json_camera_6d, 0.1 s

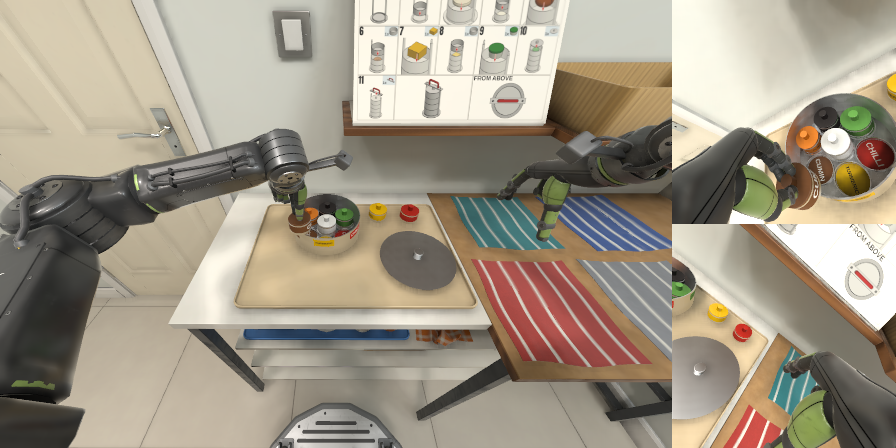R 361 -22 433, 0 73 68, 0 -68 73, 96, tips 15 -12 123, 23 106 124, 6 106 125, -10 40 66, -21 39 60. L -92 -28 551, 0 74 67, 25 65 -72, 9, tips 15 -34 124, 24 -58 125, 7 -59 125, -10 -43 56, -22 -42 51. Base. Head 0 43. Camera 1281, 0 -73 -68
{"right": {"position": [0.361, -0.022, 0.433], "rotation": [-1.000, -0.001, 0.001, 0.001, -0.683, 0.730], "gripper": 0.096, "thumb": [0.015, -0.012, 0.123], "index": [0.023, 0.106, 0.124], "middle": [0.006, 0.106, 0.125], "ring": [-0.010, 0.040, 0.066], "little": [-0.021, 0.039, 0.060]}, "left": {"position": [-0.092, -0.028, 0.551], "rotation": [0.968, -0.168, 0.188, 0.252, 0.650, -0.717], "gripper": 0.009, "thumb": [0.015, -0.034, 0.124], "index": [0.024, -0.058, 0.125], "middle": [0.007, -0.059, 0.125], "ring": [-0.010, -0.043, 0.056], "little": [-0.022, -0.042, 0.051]}, "base": [0.000, 0.000, 0.000], "head": [0.000, 0.752]}

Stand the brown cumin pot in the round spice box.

{"right": {"position": [0.361, -0.022, 0.433], "rotation": [-1.000, 0.000, 0.001, 0.001, -0.684, 0.730], "gripper": 0.096, "thumb": [0.015, -0.012, 0.123], "index": [0.023, 0.106, 0.124], "middle": [0.006, 0.106, 0.125], "ring": [-0.010, 0.040, 0.066], "little": [-0.021, 0.039, 0.060]}, "left": {"position": [-0.088, -0.046, 0.571], "rotation": [0.958, -0.192, 0.212, 0.286, 0.649, -0.705], "gripper": 0.000, "thumb": [0.016, -0.046, 0.121], "index": [0.023, -0.053, 0.123], "middle": [0.006, -0.054, 0.123], "ring": [-0.010, -0.042, 0.056], "little": [-0.022, -0.042, 0.050]}, "base": [0.000, 0.000, 0.000], "head": [0.000, 0.752]}
